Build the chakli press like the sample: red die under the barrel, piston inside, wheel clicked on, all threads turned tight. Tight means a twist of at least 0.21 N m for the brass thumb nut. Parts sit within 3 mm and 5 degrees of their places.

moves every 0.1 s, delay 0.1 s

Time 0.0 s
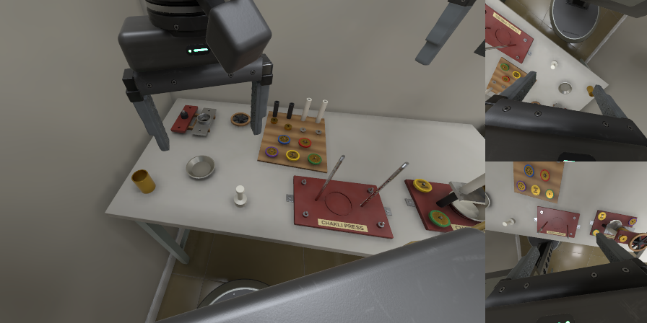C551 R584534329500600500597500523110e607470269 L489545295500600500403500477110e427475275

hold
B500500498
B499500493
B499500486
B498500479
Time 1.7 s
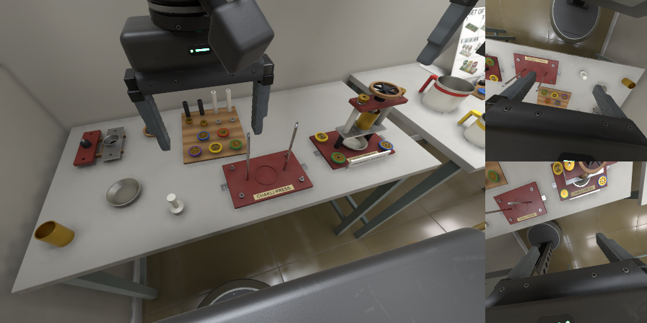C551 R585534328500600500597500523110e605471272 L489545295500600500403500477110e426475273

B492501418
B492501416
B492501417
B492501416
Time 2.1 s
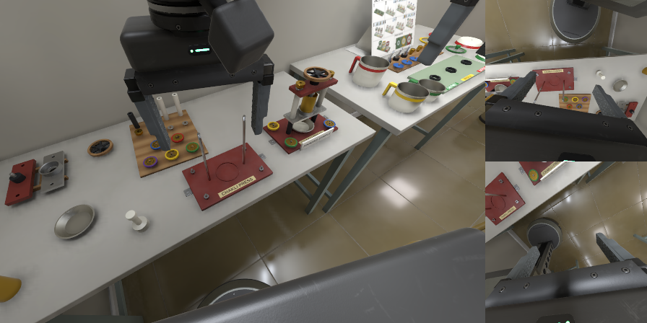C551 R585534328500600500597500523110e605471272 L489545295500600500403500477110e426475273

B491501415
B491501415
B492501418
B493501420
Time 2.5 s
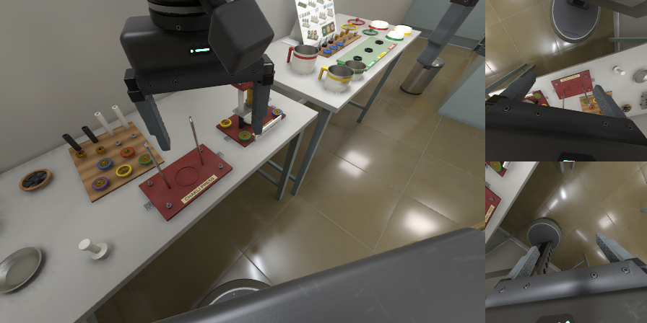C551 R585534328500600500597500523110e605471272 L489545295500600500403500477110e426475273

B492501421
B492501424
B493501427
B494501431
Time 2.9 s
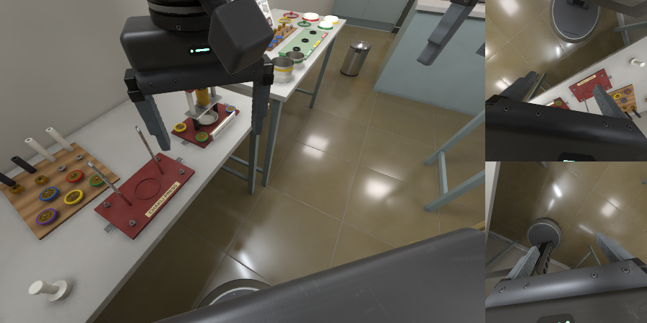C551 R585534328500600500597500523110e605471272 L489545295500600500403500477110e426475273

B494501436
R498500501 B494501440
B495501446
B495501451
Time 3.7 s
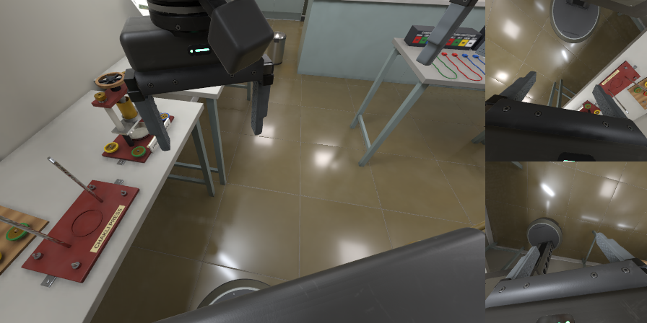C551 R585534329500600500597500523110e606471270 L489545296500600500403500477110e427475275

B498501482
B499501488
R499500501 L499500500 B500500494
B506500499
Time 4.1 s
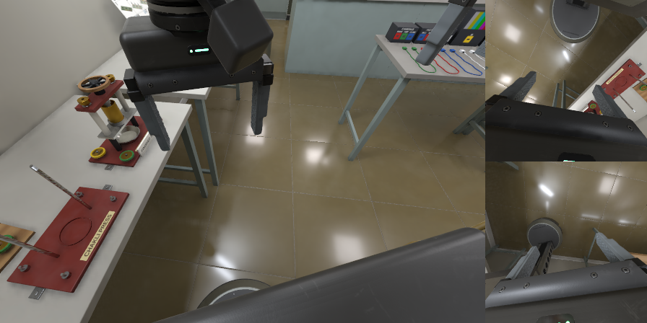C551 R584534329500600500597500523110e607471269 L489545296500600500403500477110e427475275

B517501500
B529500498
B540500494
B549500494
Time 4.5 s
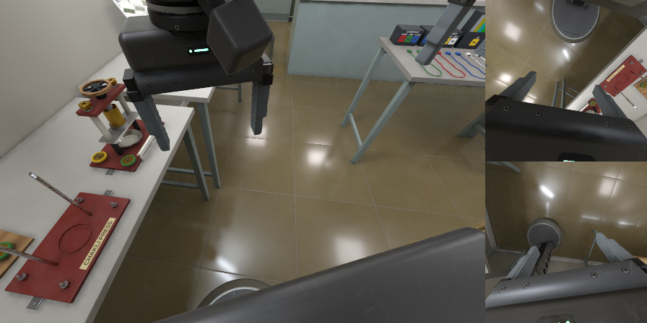C551 R584534329500600500597500523110e607471268 L489545296500600501403500477110e428475274

B557500496
B562499495
B565499496
L499500500 B565499498
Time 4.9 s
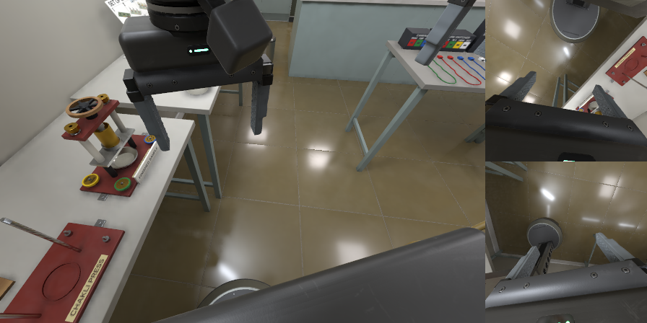C551 R584534329500600500597500523110e607471266 L489545295500600500403500477110e428475272

B561499499
B557499499
B550499500
B539499500
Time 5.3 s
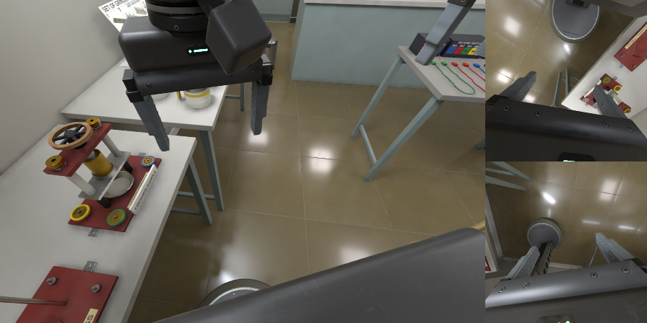C551 R584535329500600500597500523110e607470266 L489545295500600500403500477110e428475272

B529499501
B517499502
B506500503
B500500508
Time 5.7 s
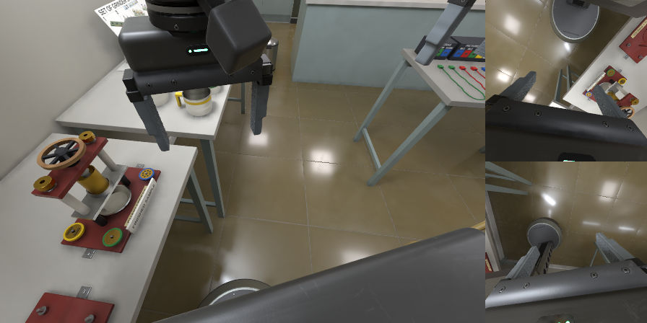C551 R584535329500600500597500523110e607470268 L489545295500600500403500477110e428475274

B498499516
R499499499 B498499526
R498500502 B498499534
R498500502 B498499541
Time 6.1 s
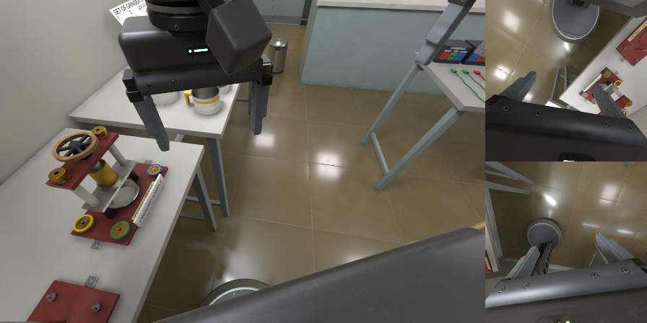C551 R584534329500600500597500523110e607471268 L489545295500600500403500477110e428475277

L498500500 B497499547
R499499499 B496499554
B496499560
B495499566
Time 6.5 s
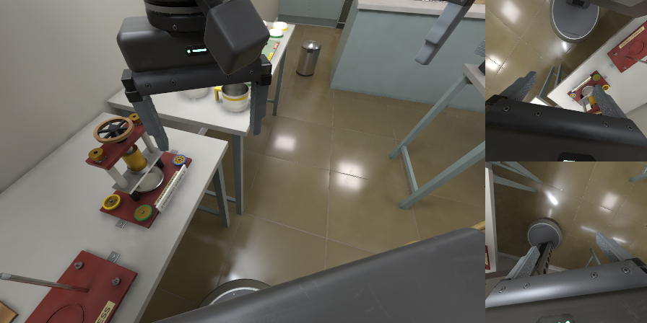C551 R584534329500600500597500523110e607470267 L488545295500600500403500477110e428475277

R499500501 B495499571
B495499575
B496499578
B495499581
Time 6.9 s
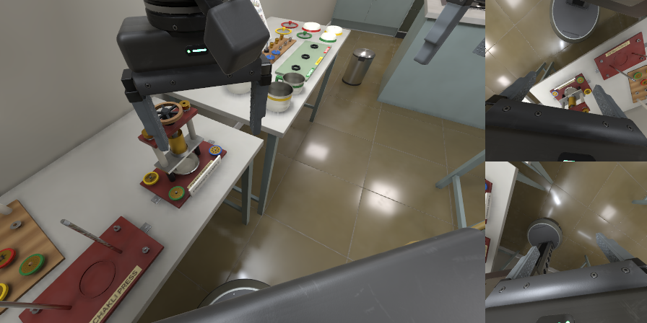C551 R584534329500600500597500523110e606470269 L488545295500600500403500477110e427475275

B495499583
B495499582
B495499581
B495499579
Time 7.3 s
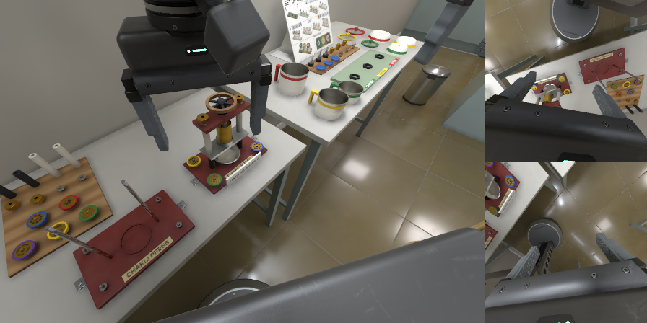C551 R584534329500600500597500523110e606470269 L488545295500600500403500477110e427475275

B495499578
B496499574
B496499569
B496499566
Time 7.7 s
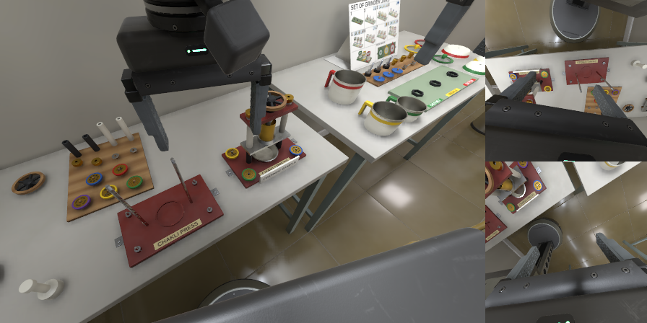C551 R584534329500600500597500523110e608470267 L489545295500600500403500477110e429475278

B496499559
B497499552
B498499545
B498499538
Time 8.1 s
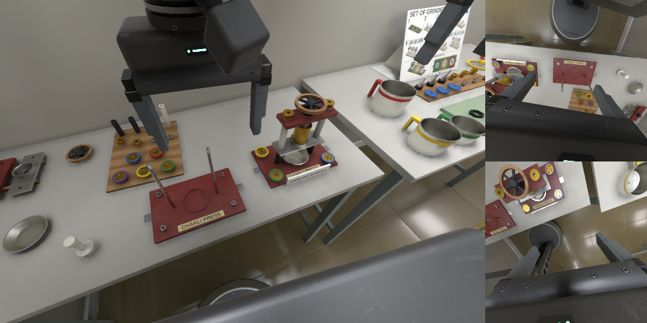C551 R584534329500600500597500523110e607470268 L489545295500600500403500477110e428475277

R501500500 B499499530
R501500499 B499499521
B500499513
R501500499 L502500500
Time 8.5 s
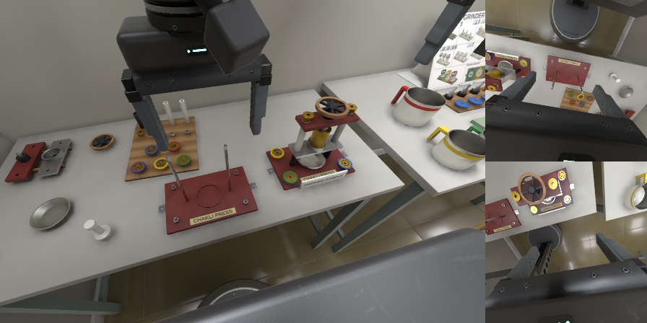C551 R584534329500600500597500523110e607470268 L489545295500600500403500477110e428475276

hold
hold
hold
hold
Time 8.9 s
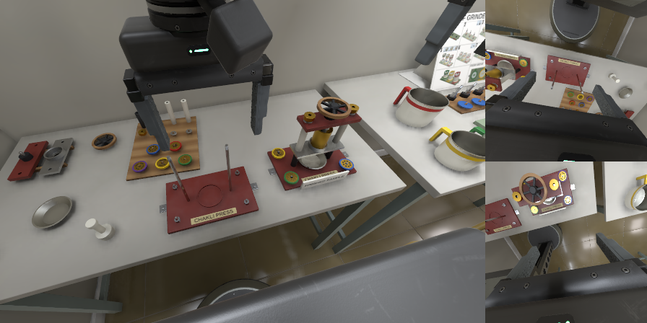C551 R584534329500600500597500523110e606470269 L489545295500600500403500477110e427475275

L487501501500497500500e489498495 B500500500
L474502502500494500500e477495489
L460503503500491500500e466493482
L451505504500488500500e459498484
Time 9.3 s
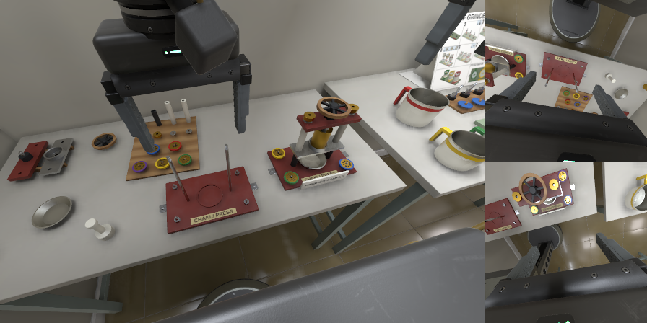C551 R584534329500600500597500523110e606471269 L481546296500600500404500471110e422474273

L446507505500485500500e455505489
L445508505500484500500e456508489
L446508506500483500500e461504481
L447509505500482500500e465504480
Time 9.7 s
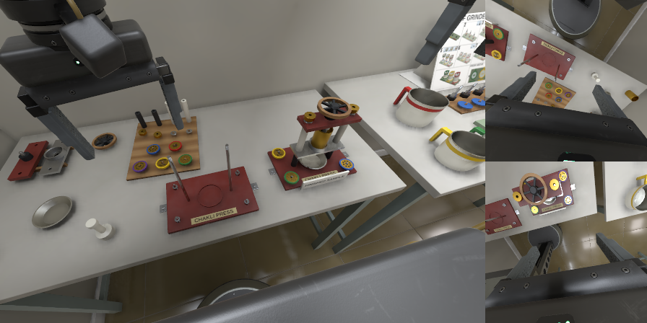C551 R584534329500600500597500523110e607470269 L459549299500600500413500450110e404475267

L447509504500480501500e465508484
L447511504500480501500e468508483
L447512505500480500500e473506480
L447513505500479500500e473509482
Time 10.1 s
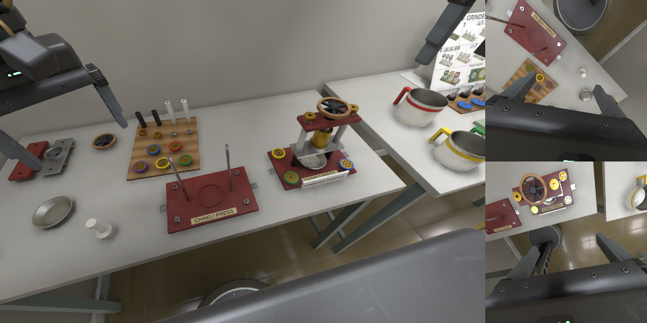C551 R584534329500600500597500523110e607471269 L436554301500600500431500427110e389478260

L448514505500479501500
L448516505500479501500
L449517506500479501500e478513488
L450519506500478501500e482510487
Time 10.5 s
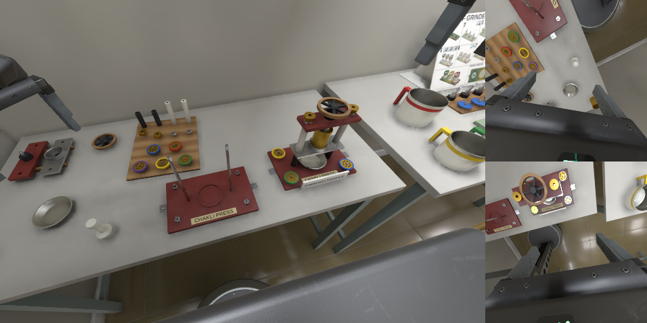C551 R584534329500600500597500523110e607471269 L416559303501600500454500411110e376484254

L451520505500479501500e481513490
L451522505501479501500e479518493
L452525505501479501500e479521496
L454528505500480500500e480523498
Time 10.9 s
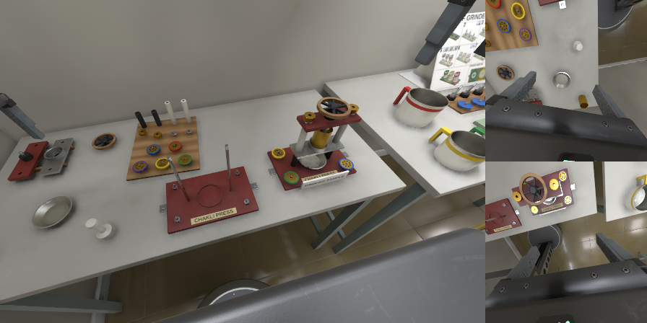C551 R584534329500600500597500523110e607470269 L392569306500600500488500401110e367490249

L455532505500481500500e482524500
L458535505500482501500e482526501
L463539504500482501500e481530503
L468543504500483501500
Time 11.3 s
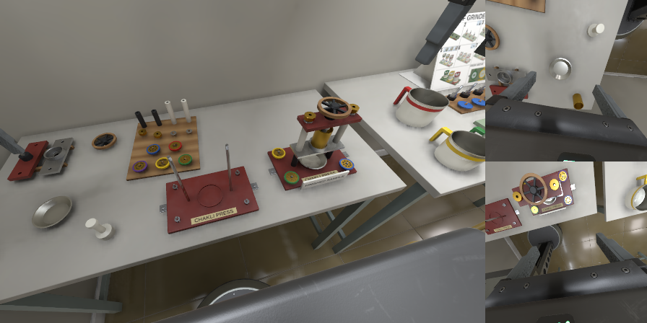C551 R584534329500600500597500523110e607470269 L373584308501600500517499401110e359500249

L476547503501485501500
L483550502501487501500
L491549502501491500500e488535508
L497545501501495500500e489535507
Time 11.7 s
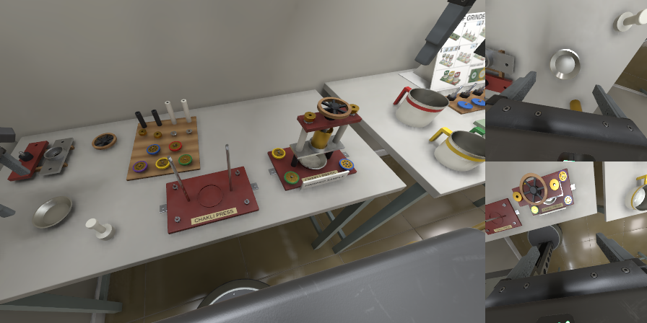C551 R584534329500600500597500523110e607471269 L364604309500600500537500407110e353514251

L499534500e492529505
L500520500e496517503
L501509500e498508501
L501502500500500500500
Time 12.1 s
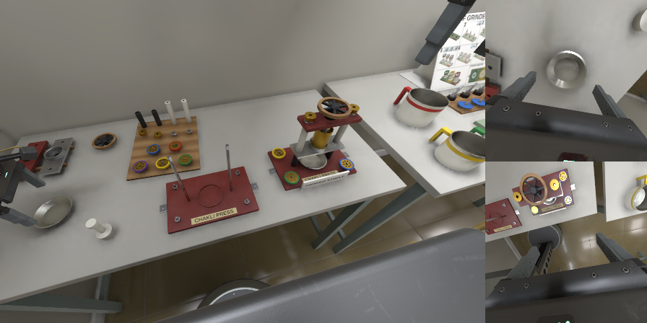C551 R584534329500600500597500523110e607470269 L363617309500600500540500408110e349525254

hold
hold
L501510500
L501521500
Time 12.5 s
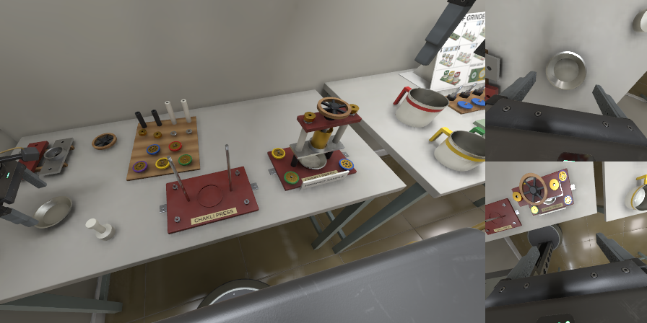C551 R584534329500600500597500523110e607471269 L363618309500600500540500408110e349526254

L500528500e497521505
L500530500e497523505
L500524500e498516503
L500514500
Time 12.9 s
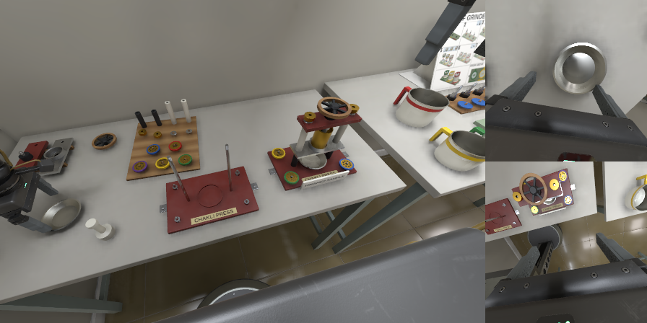C551 R584534329500600500597500523110e607470269 L364630309500600499540499408110e348533256

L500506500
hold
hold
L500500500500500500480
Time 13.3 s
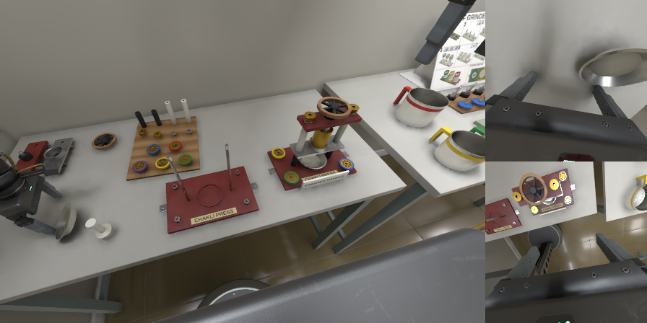C551 R584534329500600500597500523110e606470269 L363632309500600500540500408110e348535257

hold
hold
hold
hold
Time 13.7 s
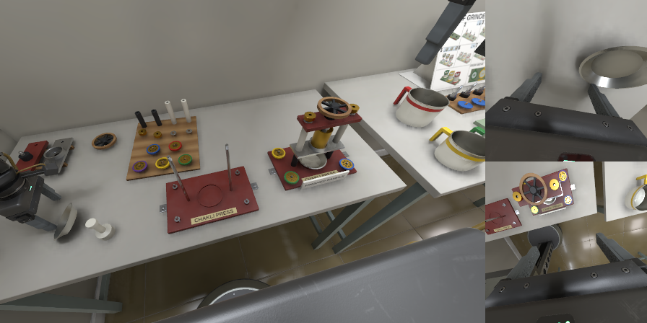C551 R584534329500600500597500523110e607470269 L363632309500600500540500408090e348535257

hold
L500498500
L500495500
L500492500
L500491500500500500520
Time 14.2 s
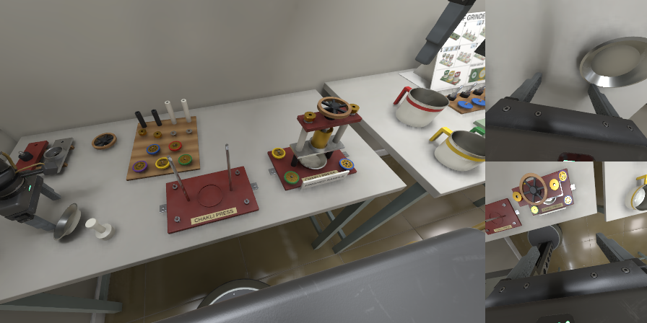C551 R584534329500600500597500523110e607470269 L363631309500600500540500408090e348535257

L500487500
L500482500
L500479500
L500478500
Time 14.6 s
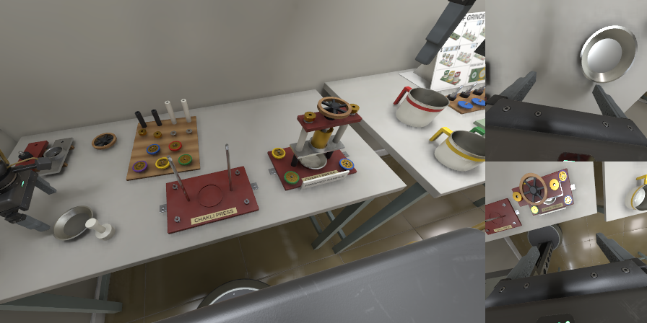C551 R584534329500600500597500523110e607470269 L363625309500600500540500408110e348532255

L500482500
L500486500
hold
L500498500
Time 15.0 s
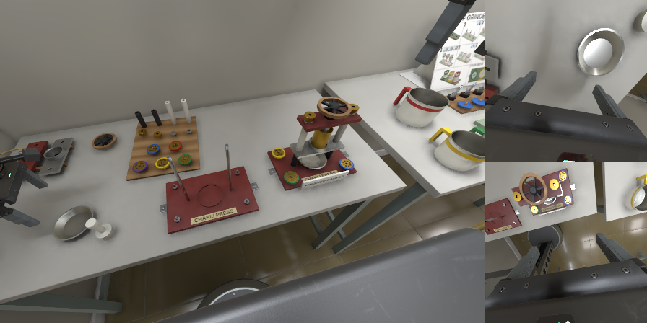C551 R584534329500600500597500523110e606470269 L363617309500600500540500408110e348529254

hold
hold
L511497495500496501500
L523495490500490501500
L535494486500482500500
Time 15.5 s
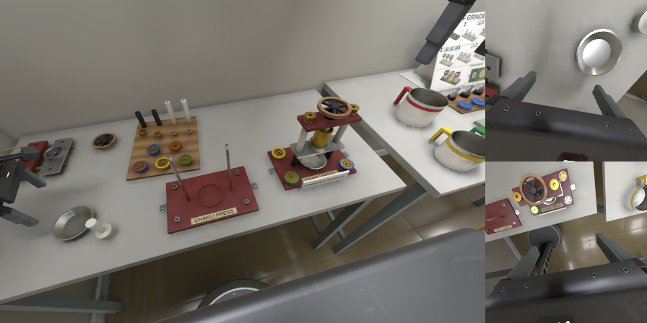C551 R584534329500600500597500523110e607470269 L365617308500600500542500409110e348528253

L541496483500478499500
L534502486500482500500
L523507491500488500500e502499506
L511506496500494499500
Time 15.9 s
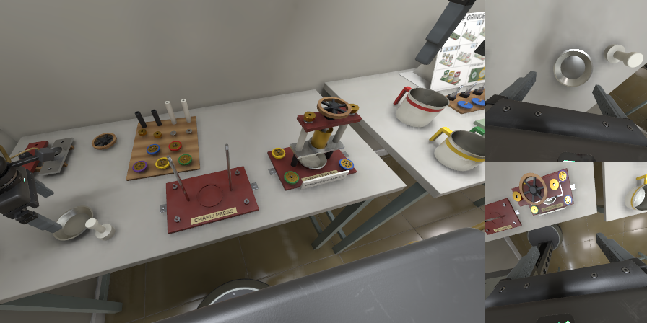C551 R584534329500600500597500523110e606470269 L380615302499600500565501424110e348528254

hold
L500501499
hold
L500502500
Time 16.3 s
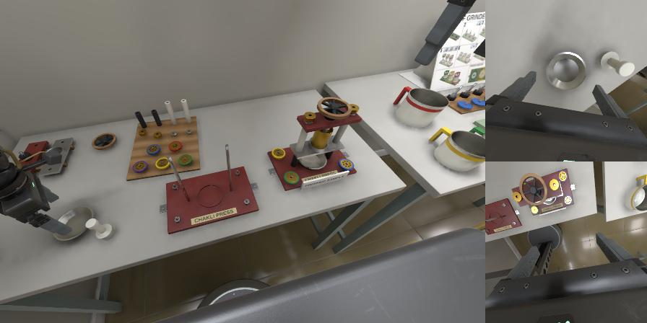C551 R584534329500600500597500523110e607471269 L383617301500600500569500427110e349528255

L500510500
L500520500
L500528500
L500530500
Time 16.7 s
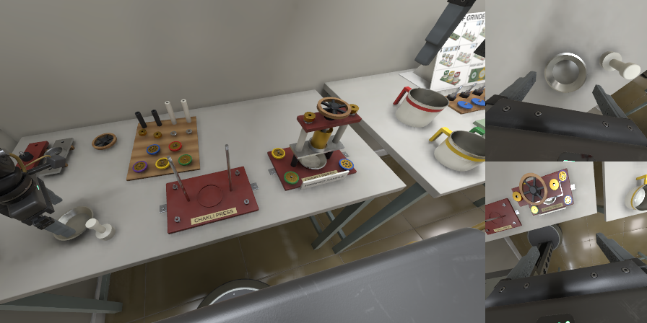C551 R584534329500600500597500523110e607471269 L383622301500600500569500427110e348531256

L500523500
L500515500
hold
L500502499
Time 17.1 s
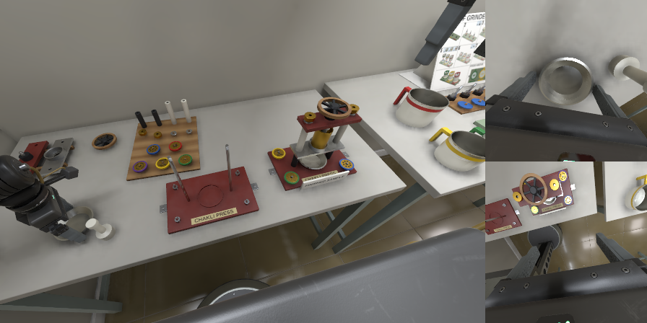C551 R584534329500600500597500523110e607470269 L383632301500600500569500427110e349536258

hold
L500500500500500500480
hold
hold
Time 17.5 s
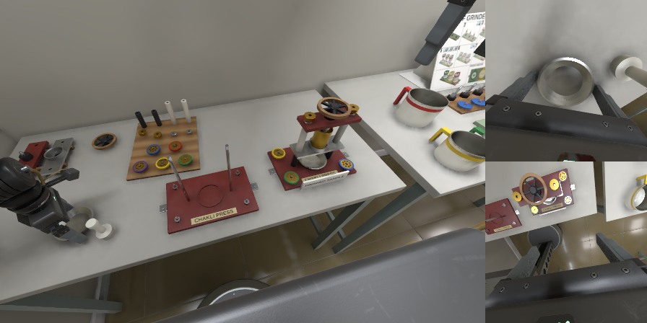C551 R584534329500600500597500523110e607471269 L383632301500600500569500427110e348537258

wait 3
L500500500500500500494
hold
hold
L500492500
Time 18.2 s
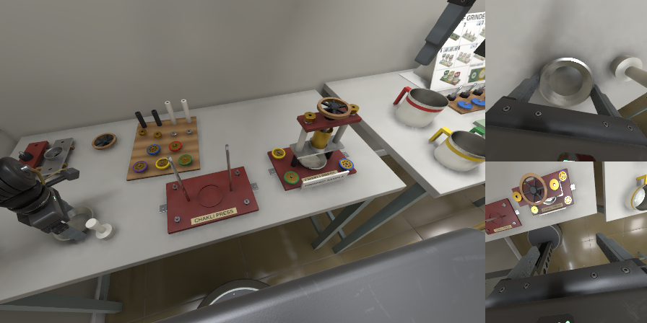C551 R584534329500600500597500523110e607471269 L383632301500600500569500427095e348537258

L500481500
L500467500e502479494
L500456499
L500449499
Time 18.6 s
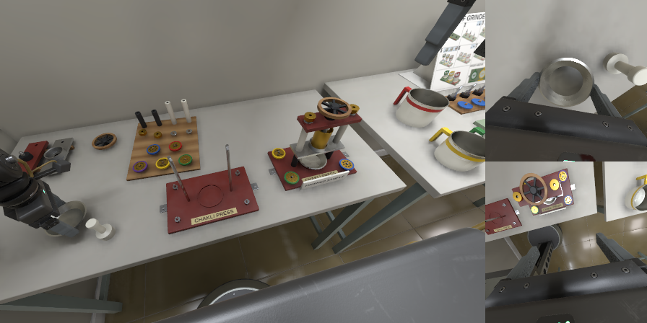C551 R584534329500600500597500523110e607470269 L383625301500600500569500427095e349532256

L501445500e508463490
L501445500499499500500e512458491
L503444501e514457490
L509446502499498500500e517459493
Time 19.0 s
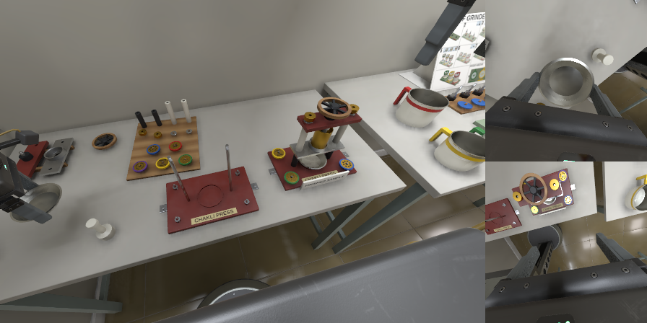C551 R584534329500600500597500523110e607470269 L383599301500600500569500428095e351517251

L516448504499497500500e523457497
L526453506500496500500e526461502
L534457508500495500500
L540464510500495500500
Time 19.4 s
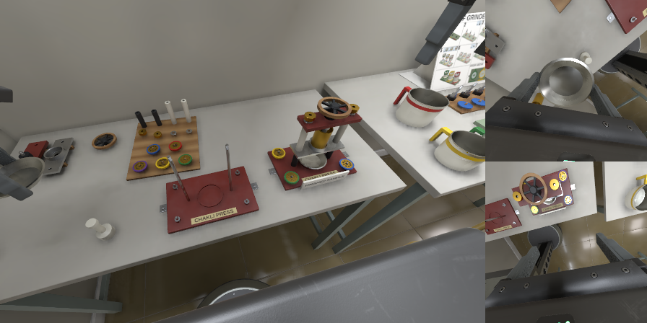C551 R584534329500600500597500523110e607470269 L392577303500600500573500431095e360499249

L544470511500496500500e534468513
L547476512500496500500e537469514
L550480511500495500500e534478518
L553485512500494499500e532485523
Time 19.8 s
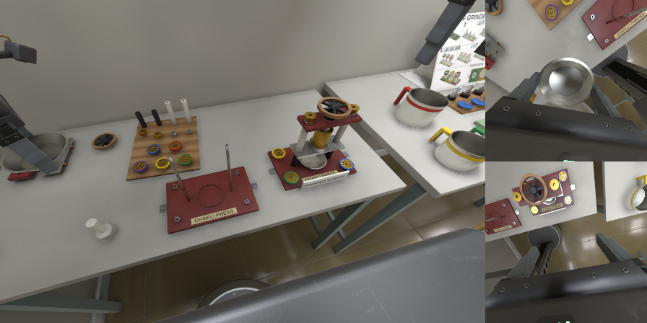C551 R584534329500600500597500523110e607470269 L411564307499600500577500437095e374486255

L552490513500494499500e532489524
L552495513500495499500e534492525
L554498513500495500500
L555502512500495500500
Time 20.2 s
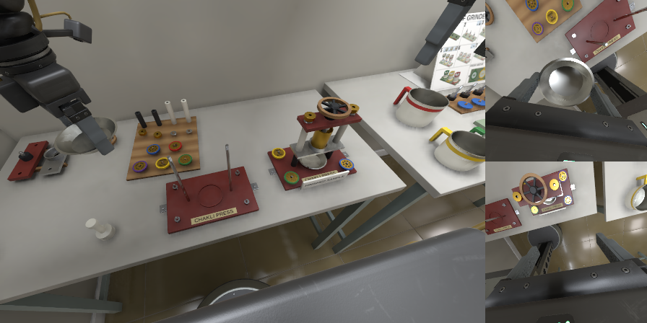C551 R584534329500600500597500523110e607470269 L434561312500600500582500443095e389481265

L554506512500495499500
L553511513500495499500
L550516513501496500500
L546524511501496500500
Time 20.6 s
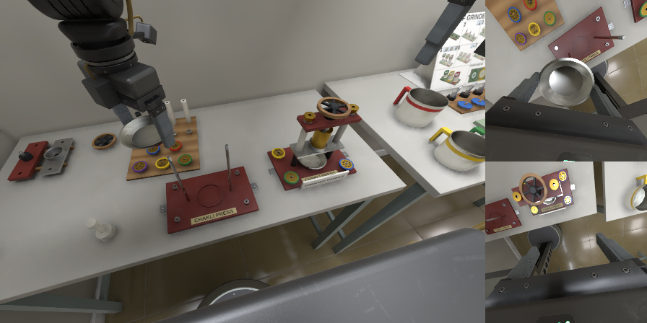C551 R584534329500600500597500523110e607470269 L457564317500600499587500450095e406481277

L543532510500496499500
L530541507500497499500
L517548504501498500500
L507553502501498500500
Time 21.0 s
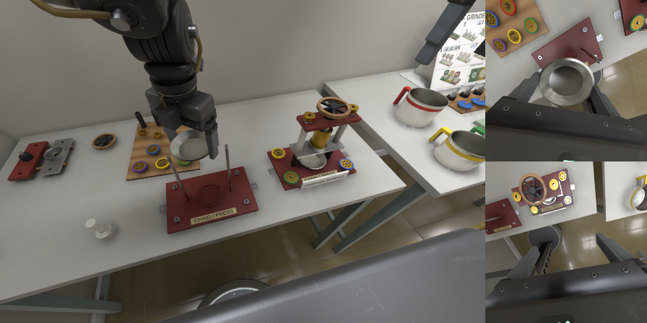C551 R584534329500600500597500523110e606470269 L472577321500600499589500454095e419489290

L501555500500499499500
L499555500
L500554500
L500553500
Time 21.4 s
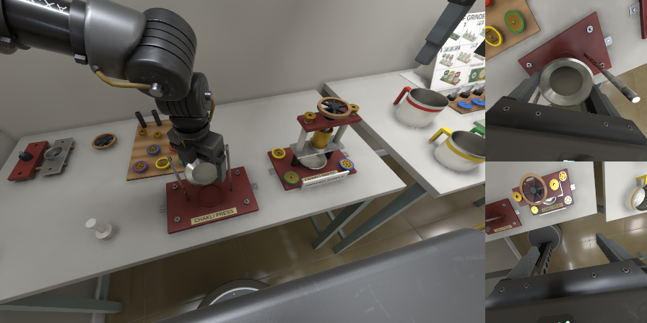C551 R584534329500600500597500523110e607470269 L475603321500600499590499455095e422504301

L499546500e506530514
L499533499
L500520499
L500509499
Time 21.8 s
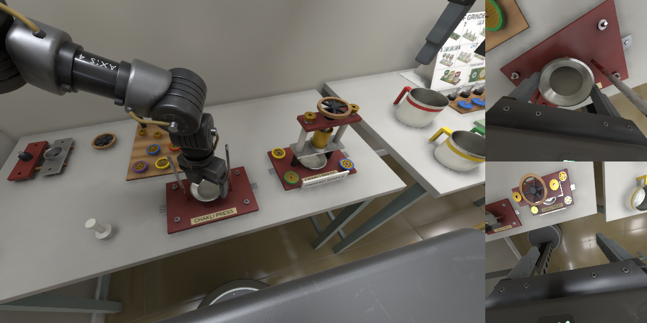C551 R584534329500600500597500523110e607470269 L475621321500600499589500455095e424517307

hold
hold
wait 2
L499508501
L499517501
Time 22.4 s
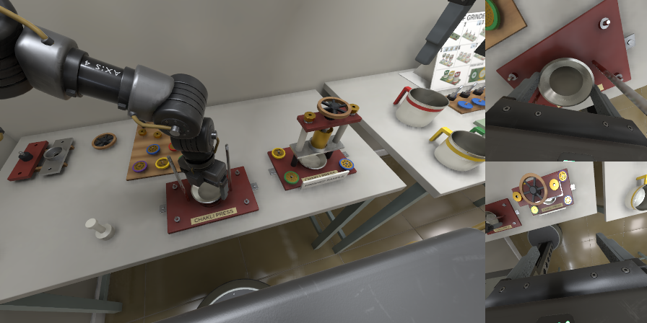C551 R584534329500600500597500523110e607470269 L475622321500600500589500455095e424519308

L500517500
L500512500
L500506500
hold
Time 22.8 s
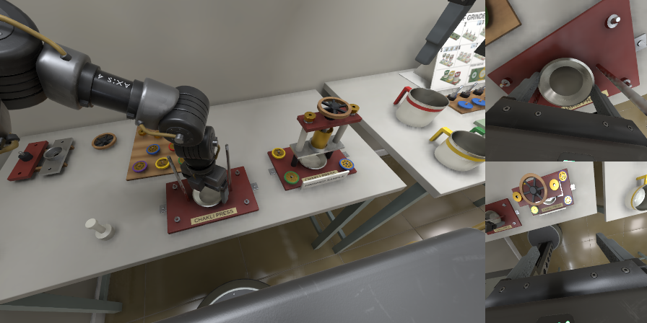C551 R584534329500600500597500523110e607470269 L475628321500600499590500455095e425524310

hold
hold
L500500500500500500512
hold
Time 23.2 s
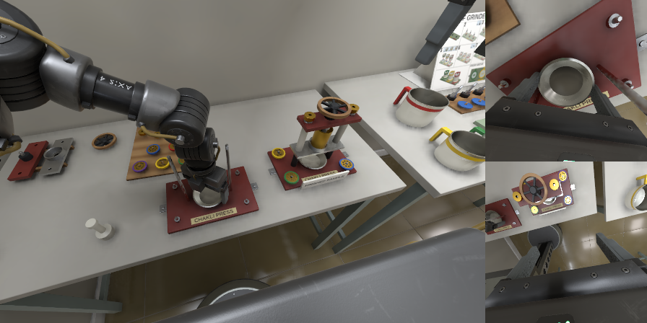C551 R584534329500600500597500523110e607470269 L474629321500600500590500455095e425525310

hold
hold
L500498500
L500492500
L500484500
